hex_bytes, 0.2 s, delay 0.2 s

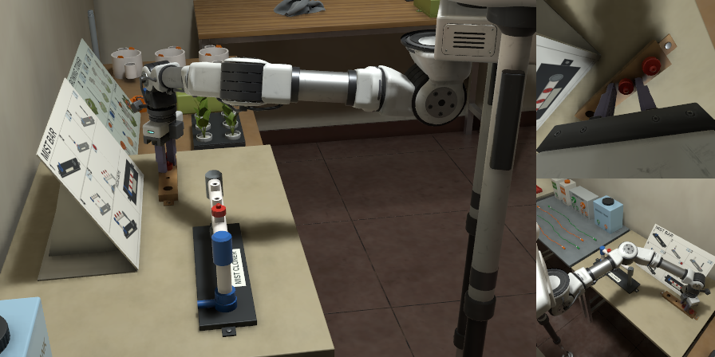R -266 771 1626, 0 100 0, 40 0 92, 34. Base. Camera 803, -1 45 89, 100 3 0

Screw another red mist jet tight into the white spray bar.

8037FD7CD8018027B7D02800800800
